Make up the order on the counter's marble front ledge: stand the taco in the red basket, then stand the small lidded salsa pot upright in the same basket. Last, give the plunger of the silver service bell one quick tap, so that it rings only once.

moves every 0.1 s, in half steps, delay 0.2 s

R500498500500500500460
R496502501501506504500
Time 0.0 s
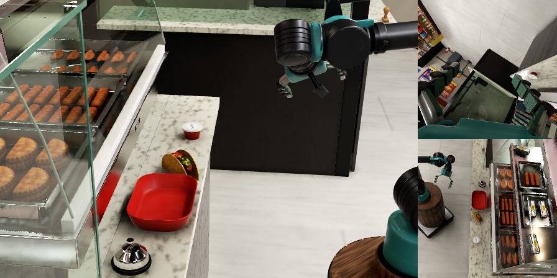C526 R565630601534561571409539509116

R487508505500512510500
R477516508499520516500
R470520512500528522500
R466522512500530524500
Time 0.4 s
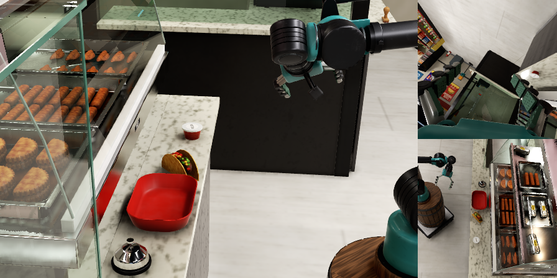C526 R564631601535563570408536513112

R464524513498530525500
R466524512498530525500
R466522514500530524500
R466522514501530526500
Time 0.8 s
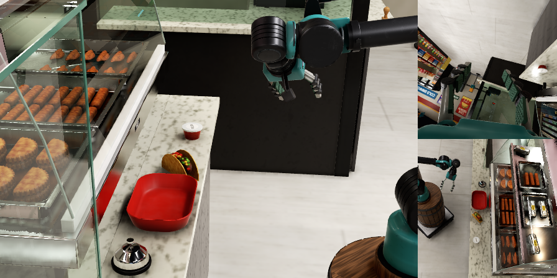C526 R556637605538570560409519536076

R466524512499530527500
R466524512498530525500
R466522512500530524500
R466522512501532526500
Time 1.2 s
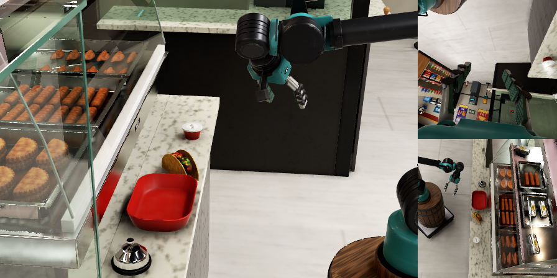C526 R548643608537577552417502556076

R466522512499532527500
R464522515498530525500
R466522514500530524500
R466524512500530524500
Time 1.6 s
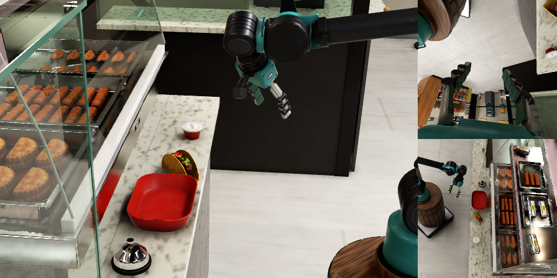C526 R540648611534584543434489574076

R466524512501530526500
R464522515501530526500
R464522515499530527500
R466522514498530525500
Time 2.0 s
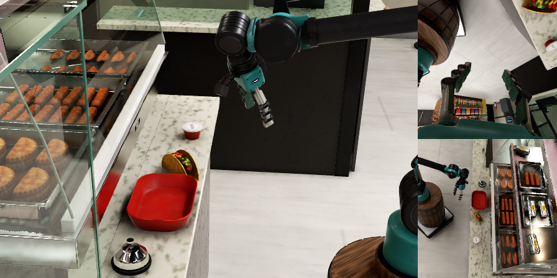C526 R533654614527589536456478587076

R466522512500530524500
R466522512501530526500
R466522512501530526500
R464522515498530525500
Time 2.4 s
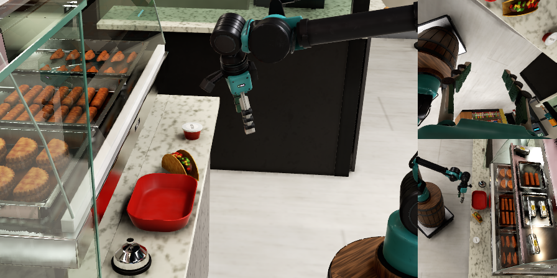C526 R525659617518594531482473594076

R464522515498530525500
R464522515501530526500
R466522514501530526500
R466522514500530524500
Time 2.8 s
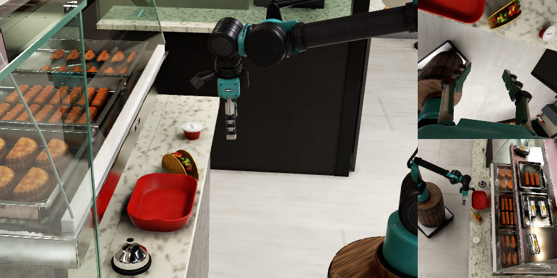C526 R517664620507596527509472596076

R466522514500532524500
R464522515499532527500
R464522515499530527500
R464520515501530526500
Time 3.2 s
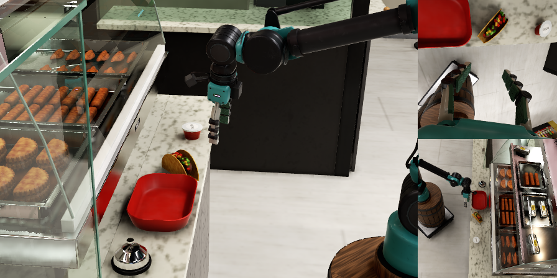C526 R509670624495596527537476590076

R464522515500530524500
R464522515500530524500
R464522517501530526500
R466520516500528524500
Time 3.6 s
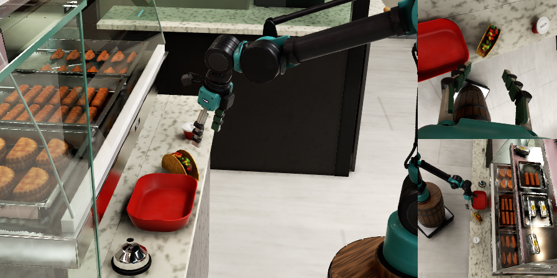C526 R501675627484594529560485579076

R468518516500526522500
R476516513499520516500
R484512511500512510500
R490506510
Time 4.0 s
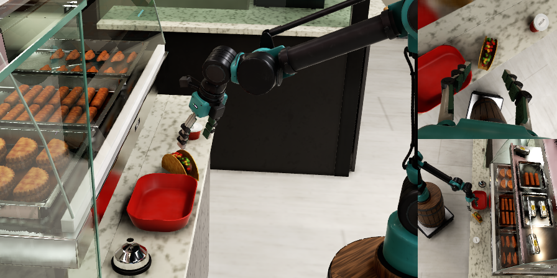C526 R493680631475591534576497565076

R493502505500502502500
hold
R500498500
R502498500
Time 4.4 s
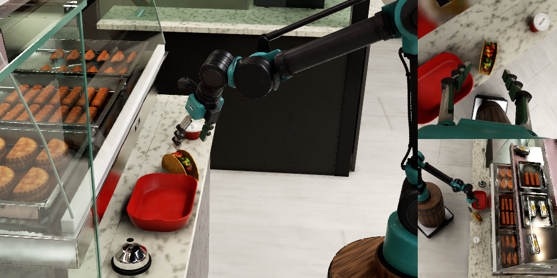C526 R491682632473590535579500561076

hold
hold
hold
hold
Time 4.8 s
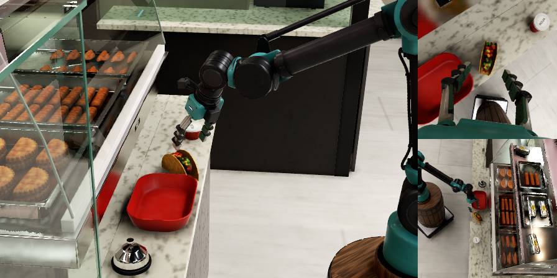C526 R491682632473590535579500561076

R502496498
R504494497
hold
hold
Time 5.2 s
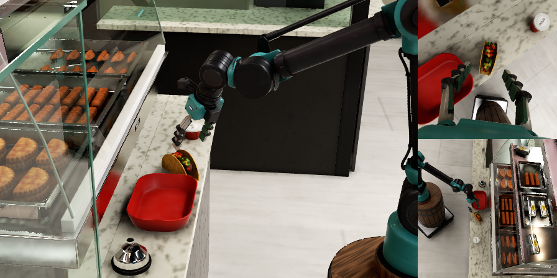C526 R491682632473590535579500561076

R499500504
R488514521
R476530537
R472546544
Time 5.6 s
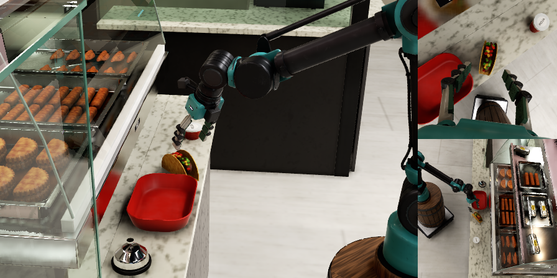C526 R491682633473590535579500561076

R473552540
R481544528
R490528514
R497514507
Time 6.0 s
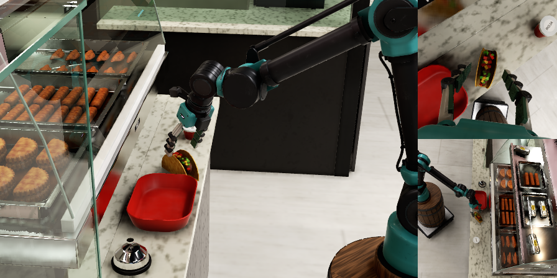C526 R484693642473590535579500561076

R498506502
hold
R502498500
hold
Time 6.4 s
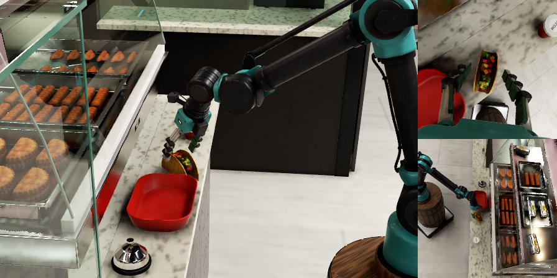C526 R483696643473590535579500562076

hold
R500496500500500500469
hold
hold
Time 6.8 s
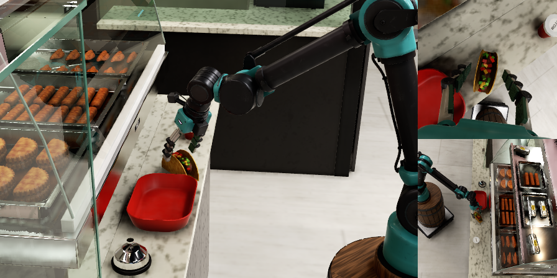C526 R484696643473590535579500561076

hold
hold
hold
hold
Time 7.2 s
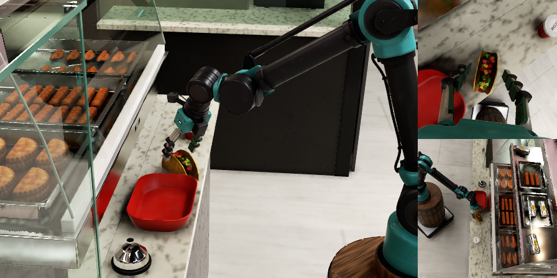C526 R483696643473590535579500561076

hold
hold
hold
R504494499
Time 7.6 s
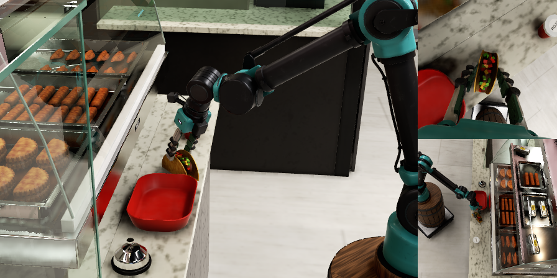C526 R483696643473590535579500562047

R506474499500502500500
R507450495500506500500
R507434482500512502500
R504428467500518502500
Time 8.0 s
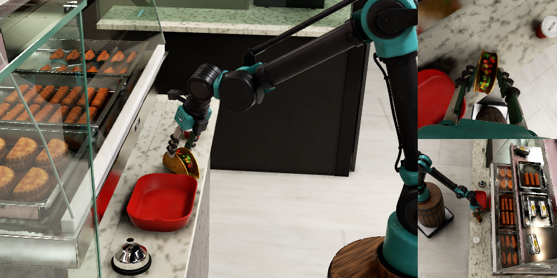C526 R484693643474590535580500561046

R494442446500524502500
R483464430500530502500
R477482419500534500500
R474492415500536500500
